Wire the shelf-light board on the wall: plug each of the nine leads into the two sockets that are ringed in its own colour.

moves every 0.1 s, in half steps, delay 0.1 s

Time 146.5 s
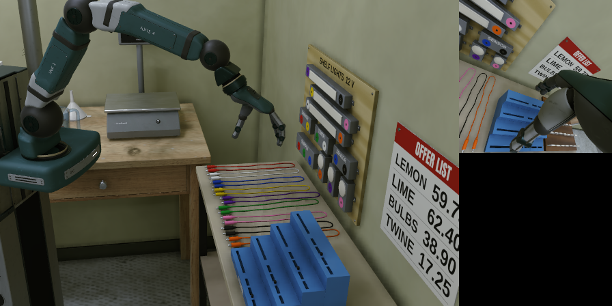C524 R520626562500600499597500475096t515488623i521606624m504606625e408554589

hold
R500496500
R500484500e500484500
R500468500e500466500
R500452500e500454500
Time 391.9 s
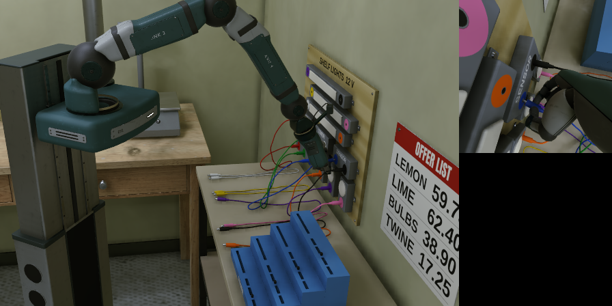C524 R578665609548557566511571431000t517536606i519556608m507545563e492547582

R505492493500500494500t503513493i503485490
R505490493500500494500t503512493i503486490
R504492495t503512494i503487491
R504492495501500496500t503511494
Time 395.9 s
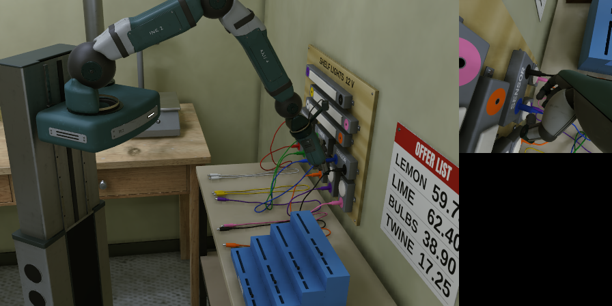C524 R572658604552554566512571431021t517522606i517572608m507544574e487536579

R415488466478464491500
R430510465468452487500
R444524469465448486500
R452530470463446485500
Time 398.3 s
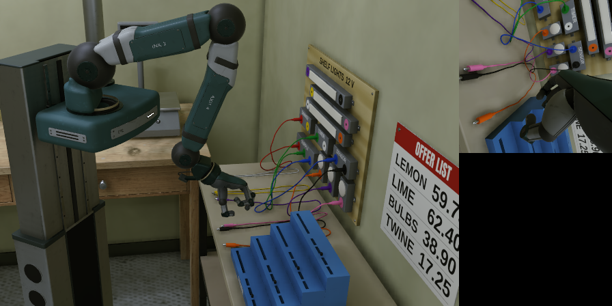C524 R509689564535584460580495560021t517522606i517572608m507544574e500563567

R487574490484488498500
R494562498
R497542501
R500520500
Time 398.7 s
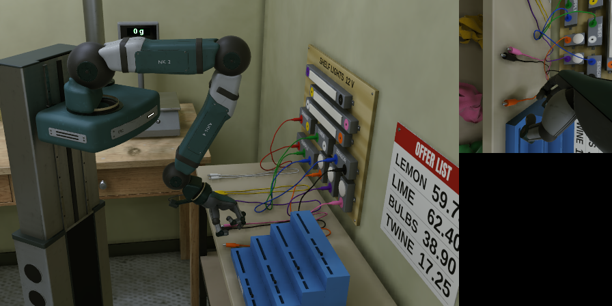C524 R507702562541579454575500567021t517522606i517572608m507544574e502578566

R500506500
hold
hold
hold
R499516502499498497500
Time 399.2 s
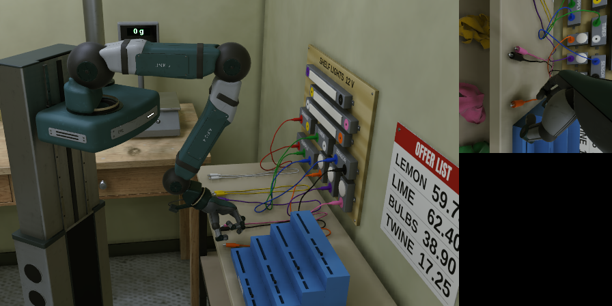C524 R507703562541579454575500566021t517522606i517572608m507544574e502578566

R497532501497496497500
R497536501
R499530502
R499522502
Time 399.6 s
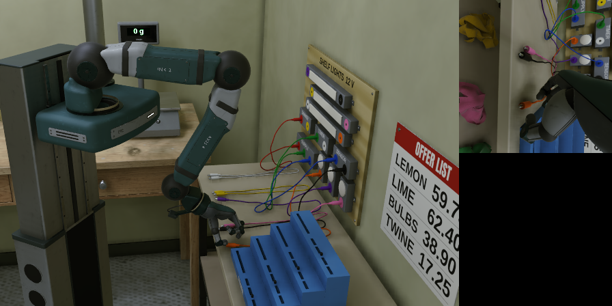C524 R507709562543578453574500568021t517522606i517572608m507544574e502586567

R500514500
hold
hold
hold
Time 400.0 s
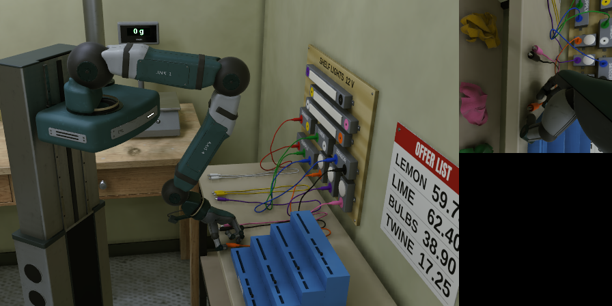C524 R507712562543578454574500568021t517522606i517572608m507544574e502588567

hold
Rt501505500i501495500
hold
Ri500495500
Rt500502500i500495500
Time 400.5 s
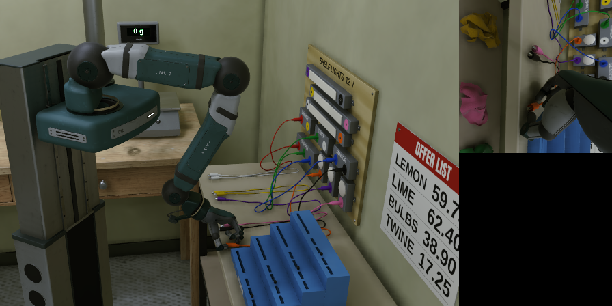C524 R507712562543578454574500568015t518526606i517567608m507544574e502588567

Rt500501500i501495500
Rt500502500i501495500
Rt500503500i501495500
Rt500504500i500495500
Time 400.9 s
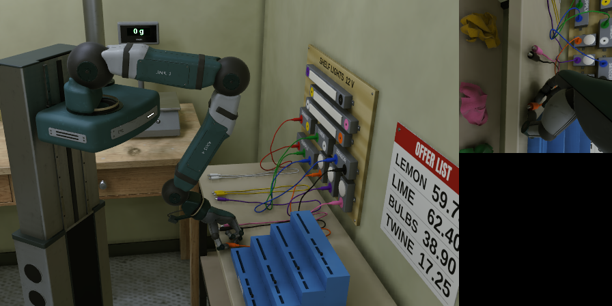C524 R507712563543578454574500568009t518528607i518562608m507544574e502588567

Rt500504500i500495500
Rt500504500i500499500
Rt500500499i500499499
Rt501502498i501496497m500500498
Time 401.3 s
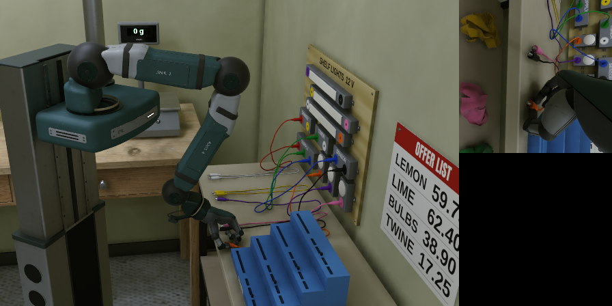C524 R507712563543578454574500568005t517532607i518559608m507544574e502588567

Rt501504497i502493496m500500497
Rt501505497i501494497m500500497
Rt500506498i501494498m500500497
Rm500500497
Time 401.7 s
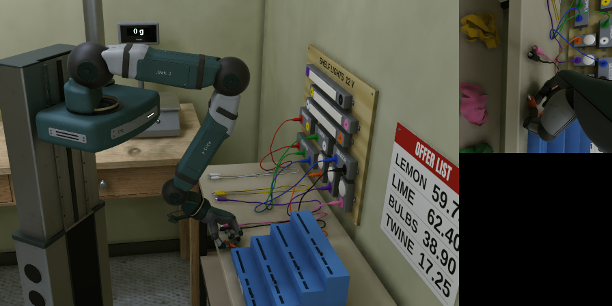C524 R507712563543578454574500568001t518534605i519557607m507544570e502588567

Rt500505499i501493497m500500497
Rt500503499i501493497m500500497
Rt500502500i501494498m500500497
Rm500500497
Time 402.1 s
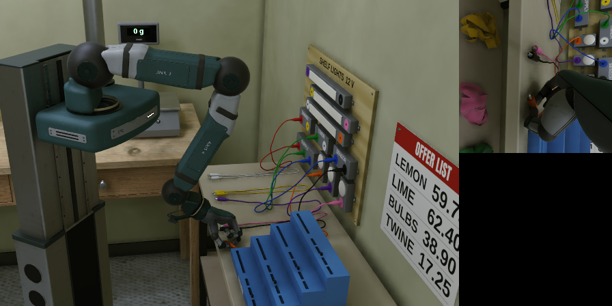C524 R507712563543578454574500568001t518534605i519557608m507544567e502587567

Ri501495497m500500497
Rt500501499i500497498m500500499
Rt500500499i500500499m500500502
Rt500498500i500502500
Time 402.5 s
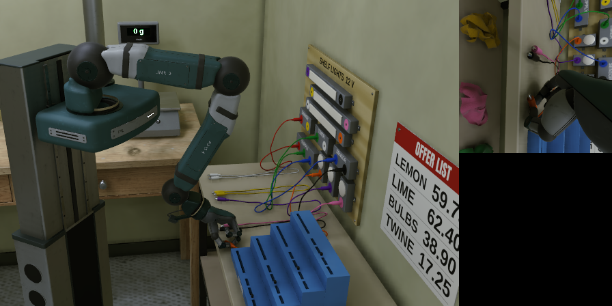C524 R507712563543578454574500568001t518534605i518557608m507544565e502587567

Rt500495501i500504500
Rt500492502i499509500m500500502
Ri499509499m500500505
Rt500499500i499507499m500500506
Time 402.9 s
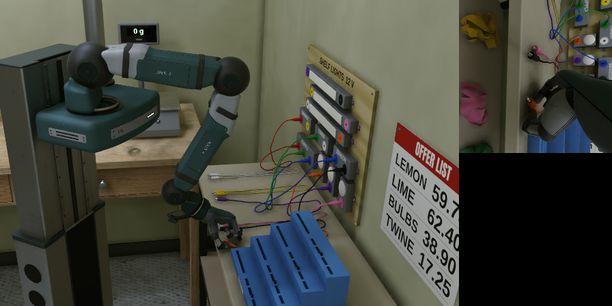C524 R507712563543578454574500568012t518527607i518565608m507544568e502588567

Ri500501500
Ri500499500m499500503
Ri500498500
hold
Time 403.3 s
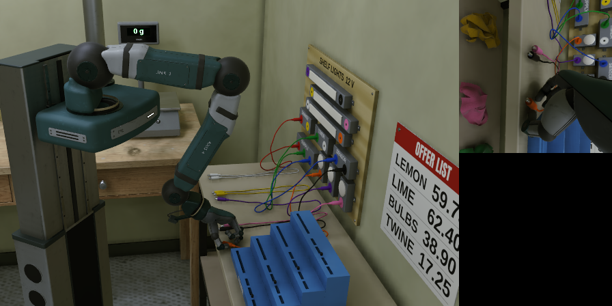C524 R507712562543578454574500568011t518529606i518566608m506544573e502588567

Rm500500501
hold
Rt499500500
hold
R495500502
